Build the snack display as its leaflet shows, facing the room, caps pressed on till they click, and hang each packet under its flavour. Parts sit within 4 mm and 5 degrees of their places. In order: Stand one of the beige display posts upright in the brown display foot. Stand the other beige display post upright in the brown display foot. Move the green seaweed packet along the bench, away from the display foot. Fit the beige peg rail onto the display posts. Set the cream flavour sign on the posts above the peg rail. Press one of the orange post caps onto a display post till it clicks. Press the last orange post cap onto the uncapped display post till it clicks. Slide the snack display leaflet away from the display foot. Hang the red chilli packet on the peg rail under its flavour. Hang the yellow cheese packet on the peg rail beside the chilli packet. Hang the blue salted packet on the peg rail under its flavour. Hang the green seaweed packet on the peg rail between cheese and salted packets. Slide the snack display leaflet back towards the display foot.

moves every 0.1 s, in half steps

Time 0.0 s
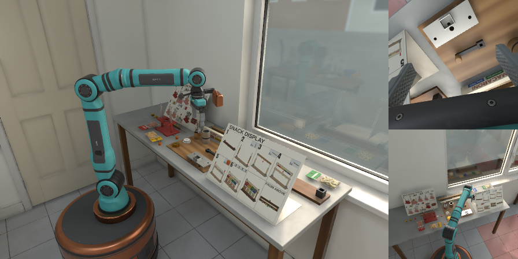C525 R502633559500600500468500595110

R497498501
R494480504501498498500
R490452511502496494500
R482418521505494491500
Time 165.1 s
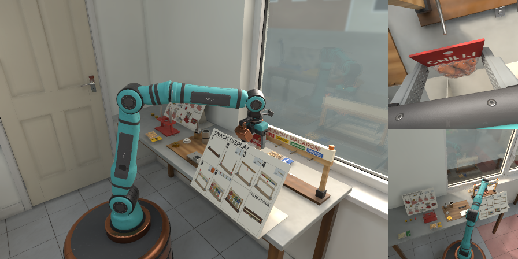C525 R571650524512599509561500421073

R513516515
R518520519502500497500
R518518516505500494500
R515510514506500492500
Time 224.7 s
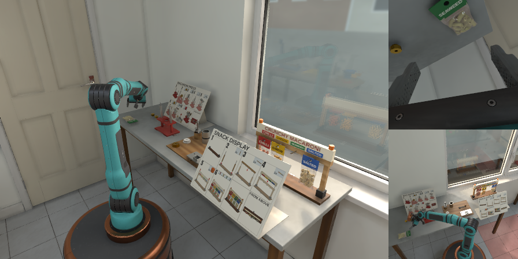C525 R385660695464572559409485461098

R431604560520448478500
R451602546515462485500
R467592534510478492500
R477576525505490496500
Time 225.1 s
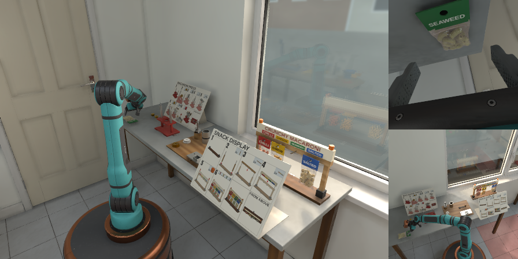C525 R375676704457571556420499440098

R484550515
hold
hold
hold
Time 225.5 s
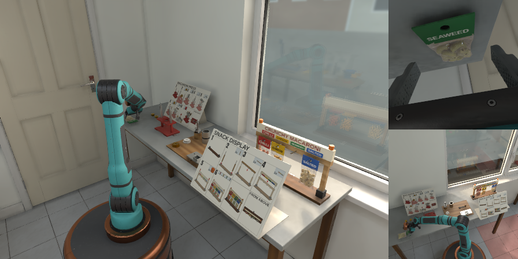C525 R374683706457571556421500439098

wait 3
R500496497
R501496496
hold
hold
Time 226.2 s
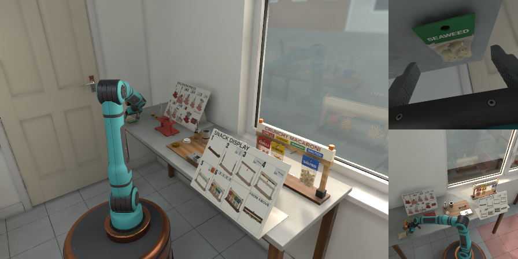C525 R374683706457571556421500439098

hold
hold
R497512500
R496526505
R494538508
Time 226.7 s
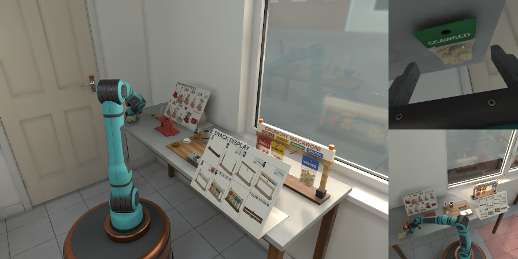C525 R374685707457571556421500439098

R491540511
R490538510
R491532508
R494520505
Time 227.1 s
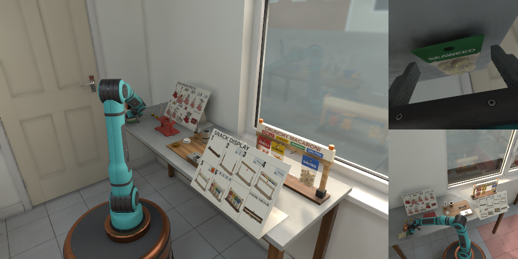C525 R372691709457571556421500439098

hold
hold
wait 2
R498498496500502500469
hold
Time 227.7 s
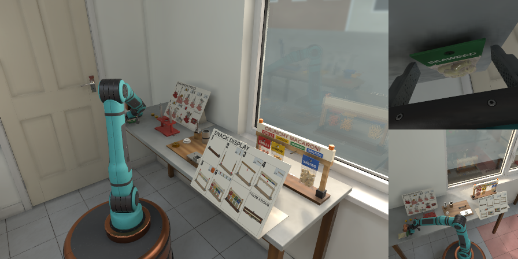C525 R372692709457571556421500439098

hold
hold
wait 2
R498496499501500498493
hold
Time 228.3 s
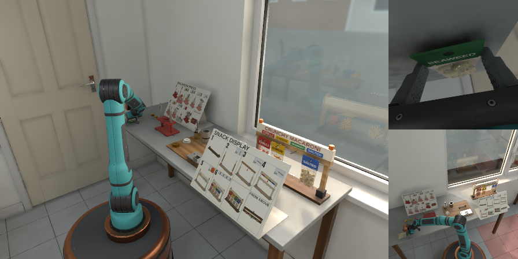C525 R372692709457571556420500440073

hold
hold
R502478497498504503500
R505442496495512506500
R517400488492524514500
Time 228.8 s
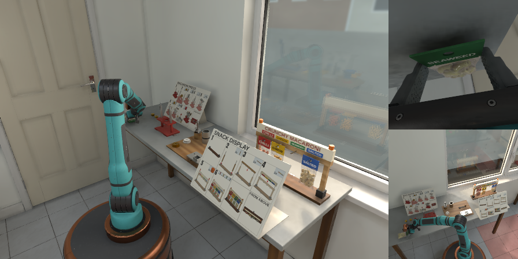C525 R372690709458571556419498441073

R534364473487538521500
R554346459486550527500
R573342446486556531500
R585348436485558533500
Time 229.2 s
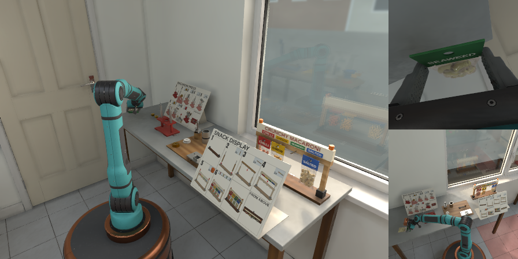C525 R379668704462570561409484462073

R594356426488560534500
R605366418489562534500
R611374413490562535500
R617382406488562537500
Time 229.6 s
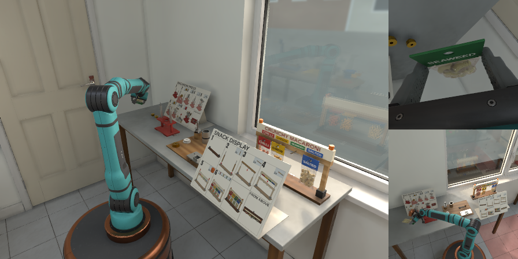C525 R395646692470567567407464495073

R622392403490562535500
R625402396489564536500
R630412393490564535500
R633422388489564535500
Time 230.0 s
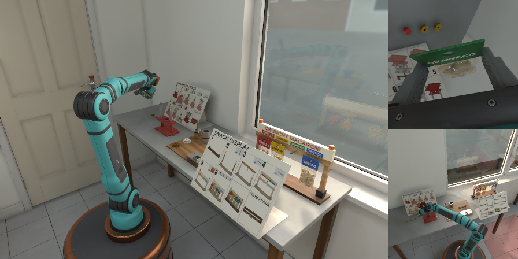C525 R415630677480566572420446527073

R636432384491564535500
R637440382489564534500
R639448378489564532500
R639456376489564531500
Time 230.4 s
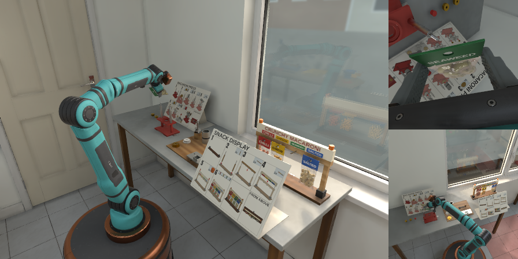C525 R437620658492567574446435554073

R642466373489564531500
R641474372488564531500
R641480370489564531500
R618486390490554524500
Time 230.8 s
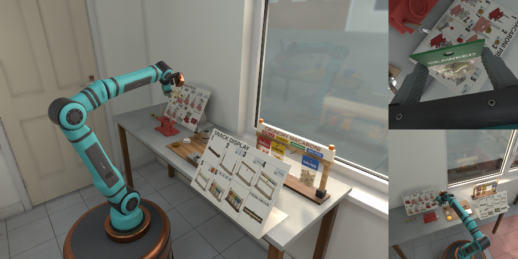C525 R459615638504571570480432570073

R575492426492536514500
R536496463
hold
hold
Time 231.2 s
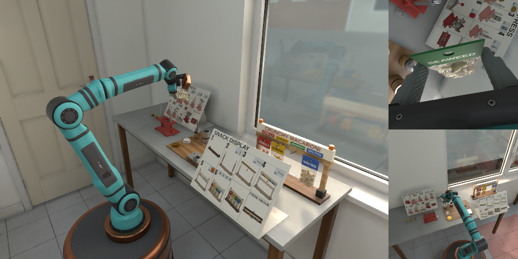C525 R468614629511574567496433574073

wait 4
R498500500
hold
hold
hold
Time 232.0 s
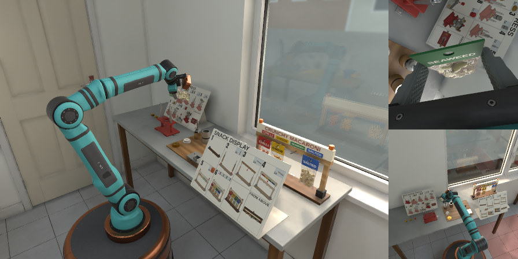C525 R469615629511574567496434575073

R540498458497520510500
R583498417495538518500
R618498382491554526500
R631502369489560527500
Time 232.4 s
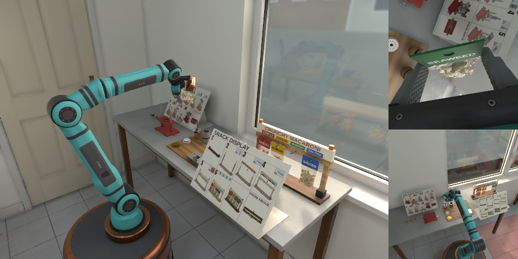C525 R478615620514576563512435575073

R634506363488564526500
R634510361489564526500
R633514359489564526500
R633516359489564526500
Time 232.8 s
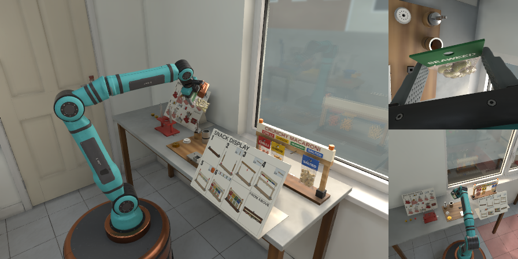C525 R500616599522582553546443568073

R632520359489562527500
R630522359490562526500
R627526358493562527500
R626528357494562526500
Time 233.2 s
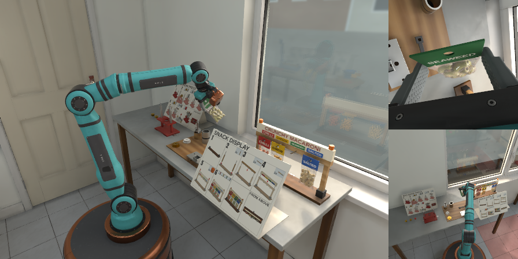C525 R520620577525588541574455550073

R626532358495562525500
R624534359494562524500
R624534360494562524500
R622536360494560523500
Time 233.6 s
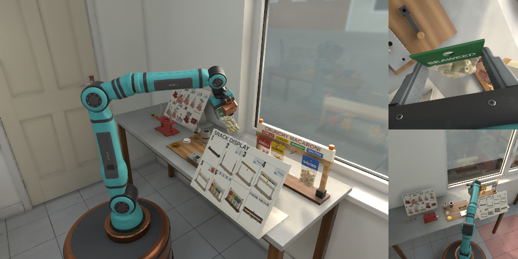C525 R540625555524592531592468523073

R622538360496560524500
R621540360496560524500
R620542362496562524500
R619544363496562522500
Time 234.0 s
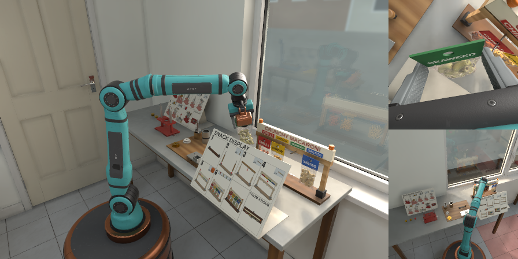C525 R559631533520596522598481493073

R618546365496562522500
R618548364497564521500
R617552364497566521500
R613554367496568520500
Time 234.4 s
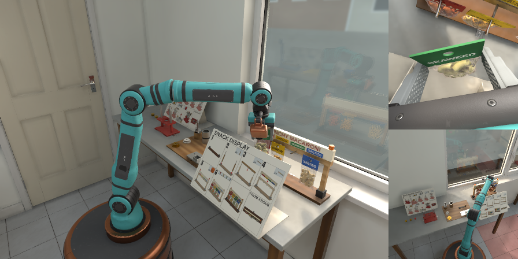C525 R578639512515598514591492460073

R607554376495570519500
R595550390494570517500
R569540421495560513500
R543528451495548509500
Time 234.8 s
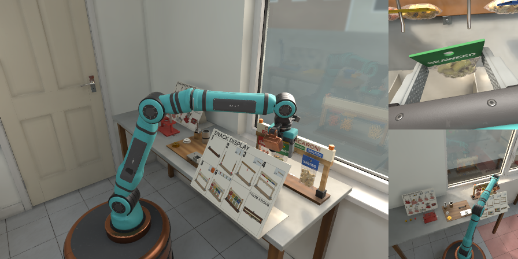C525 R594647494508599508571500429073

R518514479
R507504493497516503500
hold
hold
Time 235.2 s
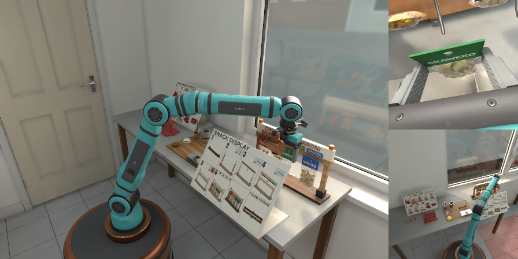C525 R597649491507600505561500421073

R499498502500500500500
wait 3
R496496502
R495496504
hold
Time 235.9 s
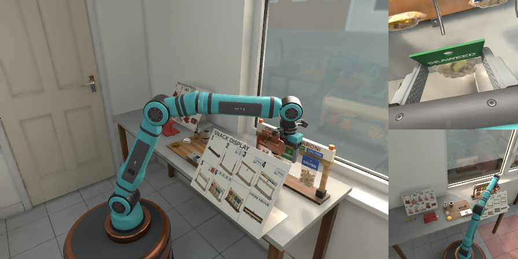C525 R597649491507600505561500421073

hold
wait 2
R504506508
R509516515
R515522519500500497500
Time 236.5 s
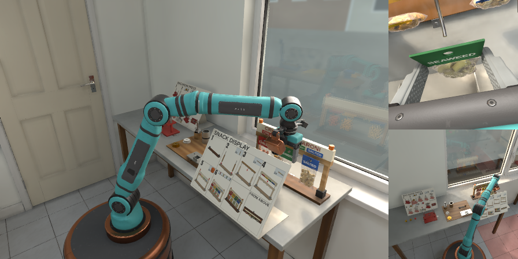C525 R597650492507600505561500421073

R515522517501500496500
R513516515503500492500
R511510511506500492500
R510506510507500490500
